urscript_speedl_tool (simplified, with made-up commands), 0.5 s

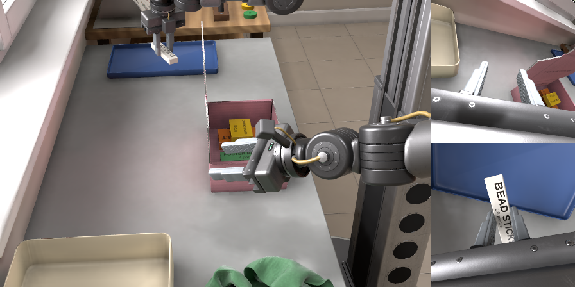R -162 688 1434, -8 99 14, 88 0 48, 25. L -1 583 773, -81 38 44, 37 -25 89, 50. Base. Camera 775, -1 58 82, 100 3 0

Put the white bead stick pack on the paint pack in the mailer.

right: speedl(in_tool([-0.208, 0.091, -0.051, 0.11, 0.00, -0.66]), a=5)
right: rq_move(204)
left: speedl(in_tool([0.000, 0.000, 0.000, 0.00, 0.00, 0.00]), a=5)
left: rq_move(139)
set_base([0.000, 0.000, 0.000])
